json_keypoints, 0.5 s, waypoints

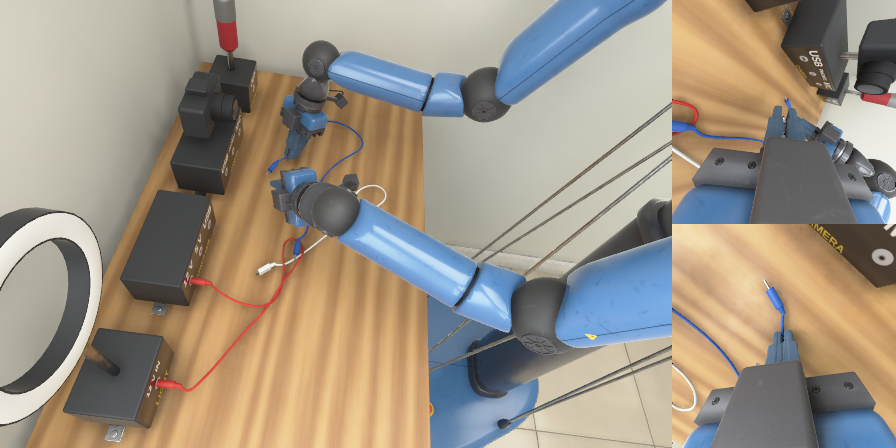R 570 -254 17, 20 22 -96, 74 -67 0, 3. L 572 -91 85, 49 -61 -62, 22 -60 77, 8. Base. Camera 482 405 731, -4 -56 -83, -99 -10 11
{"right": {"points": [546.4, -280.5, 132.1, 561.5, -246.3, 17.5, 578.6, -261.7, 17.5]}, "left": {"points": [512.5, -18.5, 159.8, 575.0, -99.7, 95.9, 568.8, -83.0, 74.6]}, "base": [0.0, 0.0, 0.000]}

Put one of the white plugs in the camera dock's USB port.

{"right": {"points": [546.3, -280.5, 132.2, 553.7, -239.3, 17.5, 586.3, -268.7, 17.5]}, "left": {"points": [512.5, -18.4, 159.8, 574.0, -97.3, 92.9, 569.6, -85.2, 77.6]}}
